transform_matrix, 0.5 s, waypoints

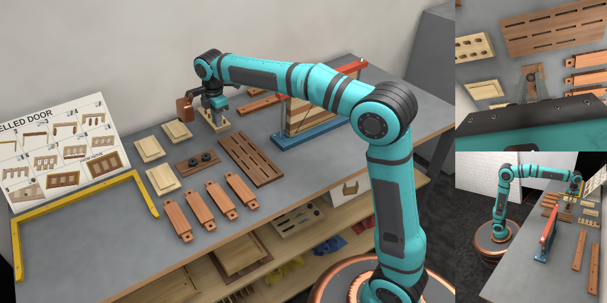R 689 343 155, 0 0 -100, -99 -17 0, 18. Base. Camera -309 616 915, 72 -22 -66, -35 -93 -8
matrix: 0.172 -0.985 0.000 0.689 -0.985 -0.172 0.003 0.343 -0.003 0.000 -1.000 0.155; gripper: 0.018
base: 0.000 0.000 0.000

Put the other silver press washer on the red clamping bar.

matrix: 0.171 -0.985 -0.001 0.657 -0.985 -0.171 -0.003 0.167 0.003 0.001 -1.000 0.269; gripper: 0.014
